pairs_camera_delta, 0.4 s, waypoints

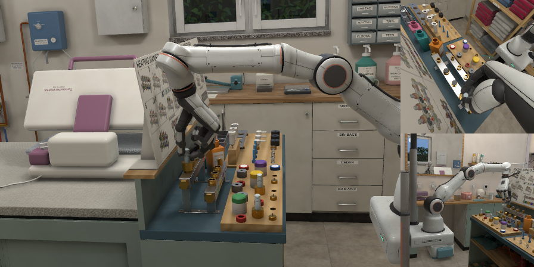R -39 51 1398, -34 88 34, 90 20 39, 9, tips 19 52 176, 33 79 177, 9 85 179, -14 59 81, -31 59 74. Base. Camera 1435, -5 -97 -25

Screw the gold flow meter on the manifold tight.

position x=-1 y=+1 z=+1 rotation rx=-0.5 ry=+3.6 rz=+1.2 grip=-9 thumb thumb_x=+5 thumb_y=+13 thumb_z=-4 index index_x=-1 index_y=-3 index_z=-1 middle middle_x=+0 middle_y=-9 middle_z=-4 ring ring_x=+0 ring_y=+1 ring_z=-1 little little_x=+1 little_y=+0 little_z=-2 | base forward=+0 left=+0 turn_left=+0.0
